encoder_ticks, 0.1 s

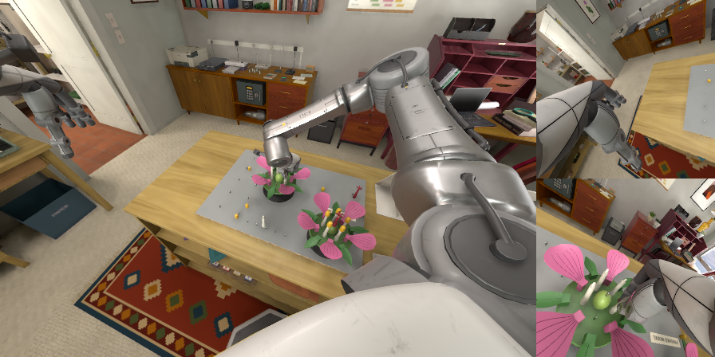R joints 87 61 -106 104 -122 80 -48, 583 -330 142, 3 -2 -100, 49 -87 3, 0, tips 17 40 133, 18 59 135, 7 49 68, -11 46 60. L joints 79 65 -45 129 73 -99 76, 586 194 483, 0 0 -100, -100 0 0, 104, tips 9 10 133, 25 -112 135, 6 -113 135, -11 -113 131. Torso joints 836. Base. Head -25 47. Camera 126 -31 694, 62 -29 -73, -42 -91 0
3035,2743,837,3236,657,2955,1505,0,17,40,133,18,59,135,7,49,68,-11,46,60,2941,2792,1538,3514,2882,921,2909,104,9,10,133,25,-112,135,6,-113,135,-11,-113,131,836,0,0,2048,1766,2581

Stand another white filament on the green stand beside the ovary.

3031,2741,835,3234,658,2954,1504,0,20,68,121,23,30,121,7,48,68,-11,46,60,2943,2791,1538,3512,2883,920,2908,104,9,10,133,25,-112,135,6,-113,135,-11,-113,131,835,0,0,2048,1766,2581
